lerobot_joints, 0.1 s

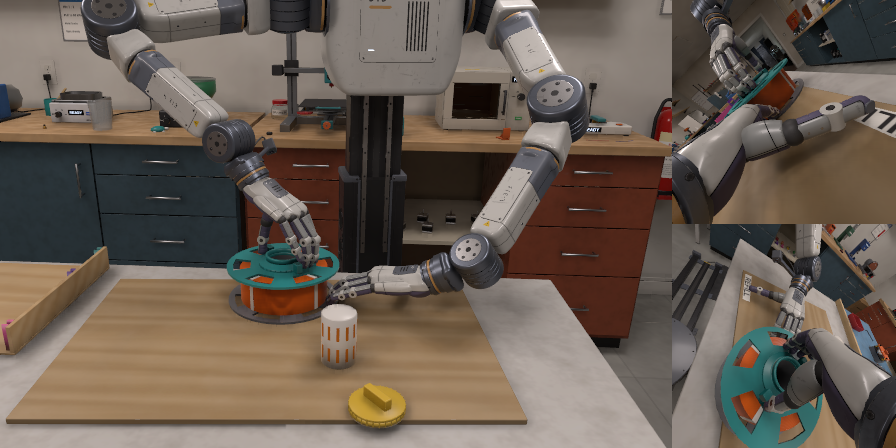R joints 70 74 -116 121 57 -19 2, 365 -241 893, 0 0 -100, 54 84 0, 87, tips 14 -4 124, 21 98 126, 4 98 126, -13 98 122, -28 98 106. L joints 60 6 -119 51 -9 47 57, 425 -99 787, -15 -38 -91, 35 84 -41, 94, tips 120 -12 55, 22 -119 118, 4 -124 120, -13 -120 116, -34 -118 92. Torso joints 819. Base. Camera 1322 -275 1280, -94 12 -33, 12 99 1
{"right_j1.pos": 70.2, "right_j2.pos": 74.5, "right_j3.pos": -116.0, "right_j4.pos": 120.9, "right_j5.pos": 56.6, "right_j6.pos": -19.0, "right_j7.pos": 1.8, "right_grip.pos": 91, "right_thumb_x.pos": 13.7, "right_thumb_y.pos": -4.1, "right_thumb_z.pos": 124.3, "right_index_x.pos": 20.8, "right_index_y.pos": 97.8, "right_index_z.pos": 125.5, "right_middle_x.pos": 3.5, "right_middle_y.pos": 98.0, "right_middle_z.pos": 125.6, "right_ring_x.pos": -12.7, "right_ring_y.pos": 98.0, "right_ring_z.pos": 122.0, "right_little_x.pos": -27.8, "right_little_y.pos": 98.2, "right_little_z.pos": 105.6, "left_j1.pos": 59.8, "left_j2.pos": 5.5, "left_j3.pos": -119.3, "left_j4.pos": 50.6, "left_j5.pos": -8.9, "left_j6.pos": 46.8, "left_j7.pos": 56.6, "left_grip.pos": 98, "left_thumb_x.pos": 120.0, "left_thumb_y.pos": -12.3, "left_thumb_z.pos": 54.9, "left_index_x.pos": 22.1, "left_index_y.pos": -118.7, "left_index_z.pos": 118.2, "left_middle_x.pos": 3.8, "left_middle_y.pos": -123.9, "left_middle_z.pos": 120.5, "left_ring_x.pos": -13.5, "left_ring_y.pos": -119.8, "left_ring_z.pos": 116.3, "left_little_x.pos": -34.5, "left_little_y.pos": -117.5, "left_little_z.pos": 91.9, "t1.pos": 819.4, "forward.pos": 0.0, "left.pos": 0.0, "turn_left.pos": 0.0}

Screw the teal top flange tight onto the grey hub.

{"right_j1.pos": 56.3, "right_j2.pos": 75.4, "right_j3.pos": -102.6, "right_j4.pos": 124.4, "right_j5.pos": 30.4, "right_j6.pos": -25.9, "right_j7.pos": 34.4, "right_grip.pos": 90, "right_thumb_x.pos": 15.0, "right_thumb_y.pos": -3.9, "right_thumb_z.pos": 124.4, "right_index_x.pos": 20.7, "right_index_y.pos": 97.6, "right_index_z.pos": 125.6, "right_middle_x.pos": 3.6, "right_middle_y.pos": 97.9, "right_middle_z.pos": 125.6, "right_ring_x.pos": -12.7, "right_ring_y.pos": 98.2, "right_ring_z.pos": 122.0, "right_little_x.pos": -27.4, "right_little_y.pos": 98.4, "right_little_z.pos": 105.3, "left_j1.pos": 60.0, "left_j2.pos": 4.9, "left_j3.pos": -120.7, "left_j4.pos": 50.2, "left_j5.pos": -9.7, "left_j6.pos": 45.4, "left_j7.pos": 57.8, "left_grip.pos": 82, "left_thumb_x.pos": 120.1, "left_thumb_y.pos": -12.2, "left_thumb_z.pos": 55.0, "left_index_x.pos": 22.0, "left_index_y.pos": -108.4, "left_index_z.pos": 123.0, "left_middle_x.pos": 2.9, "left_middle_y.pos": -112.7, "left_middle_z.pos": 124.6, "left_ring_x.pos": -13.3, "left_ring_y.pos": -118.9, "left_ring_z.pos": 116.3, "left_little_x.pos": -34.4, "left_little_y.pos": -117.5, "left_little_z.pos": 91.9, "t1.pos": 818.4, "forward.pos": 0.0, "left.pos": -0.1, "turn_left.pos": 0.0}
